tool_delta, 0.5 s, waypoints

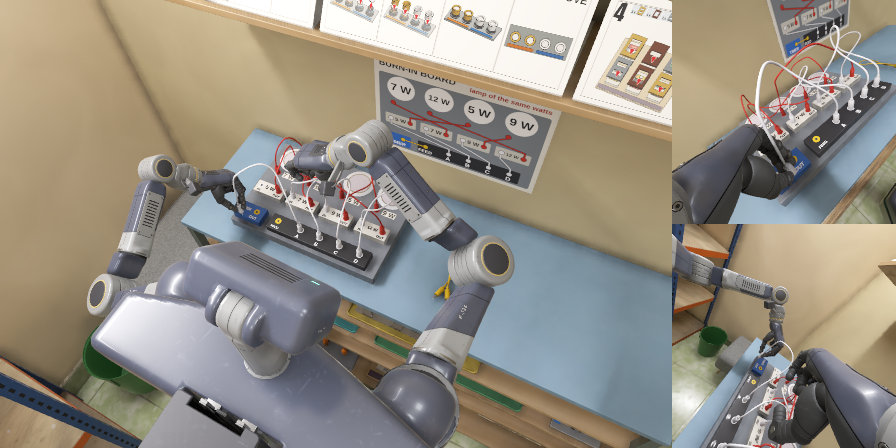R -140 895 691, -13 99 8, -86 -15 48, 23, tips 16 20 107, 17 72 108, 6 44 74, -10 40 66, -22 39 59. L -363 1086 785, 22 95 -21, -72 1 -70, 1, tips 14 -38 124, 26 -56 127, 6 -52 124, -10 -43 56, -22 -41 51. Base. Camera 1202, -8 83 55, 100 9 0

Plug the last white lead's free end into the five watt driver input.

R496351503508501501490t501504499i501492499m499500500r500500499l500500499 L458423488504490511499t504487496i495515494m499500500r500500500l501501500 B500500500
